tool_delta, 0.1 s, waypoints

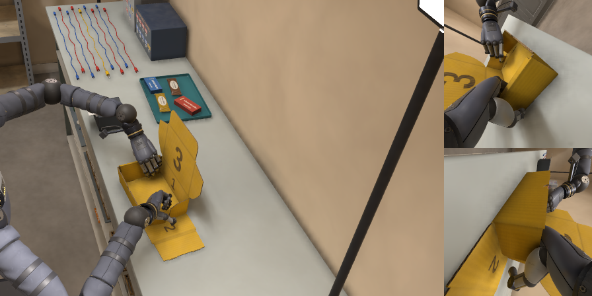R -39 1227 1127, 74 60 31, -39 0 92, 37, tips 15 11 112, 15 82 114, 6 44 74, -10 40 66, -21 39 60. L -142 1241 1335, 31 95 8, -40 5 92, 13, tips 15 -36 123, 21 -64 125, 4 -63 125, -13 -62 121, -28 -62 109. Base. Camera 1260, 7 64 77, 99 -10 0

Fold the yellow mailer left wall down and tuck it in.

R501499500500500500501t499500500i499500500m500500500l500500500 L500499501500499500488t502479492i499512496m500506498r500502499l500500500 B500500500
